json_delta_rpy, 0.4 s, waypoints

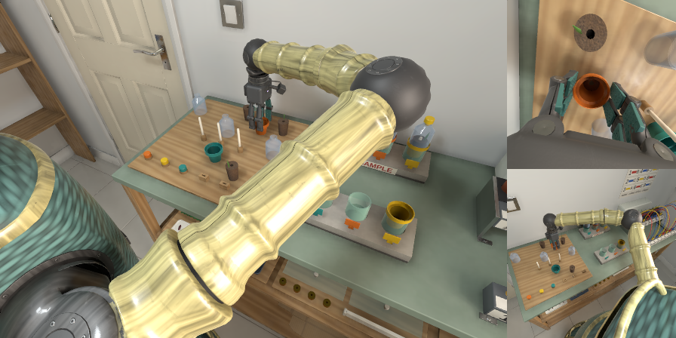R 780 54 59, 0 -1 -100, -99 -14 0, 56. Camera 120 -429 627, 56 45 -70, 59 -81 -5

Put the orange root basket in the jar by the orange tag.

{"arm": {"position": {"x": -33.7, "y": -83.6, "z": 84.8}, "grip": 0.48}}
